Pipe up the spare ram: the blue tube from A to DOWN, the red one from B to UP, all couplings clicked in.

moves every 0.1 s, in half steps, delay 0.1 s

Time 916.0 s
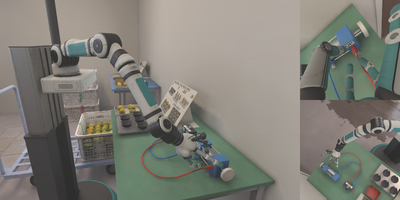C518 R558619417574566517436576486045t500471646i610465632m519526646r482525646l397467638e456506448

R457438493493498528500t500493500m503505500r497505500
R466454495495500524500i502499498m501501500
R478470497496500518500m499499500l496498497
R487484500l496498497
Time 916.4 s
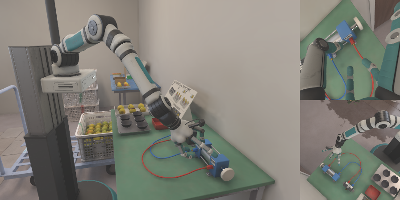C518 R549607415560579514423561482060t500462646i612463630m523531646r478531646l393465635e451488451

Rl496499496
Rl496499496
hold
hold
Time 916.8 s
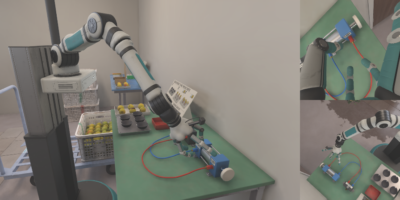C518 R548606415559580514422560482060t500462646i612463629m522530646r478531646l392465633e451487451

R498498501
hold
hold
hold
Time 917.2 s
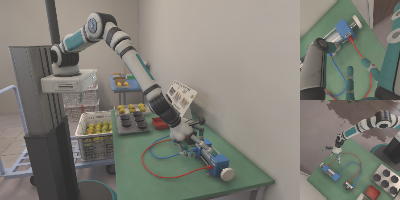C518 R548606415559580514422560482060t500462646i612463629m522530646r478531646l391465633e451487451

hold
hold
hold
hold
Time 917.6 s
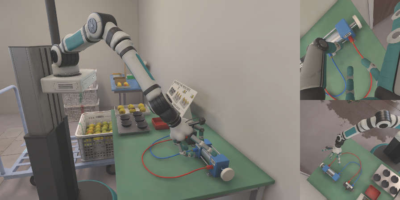C518 R548606415559580514422560482060t500462646i612463629m522530646r478531646l391465633e451487451

done
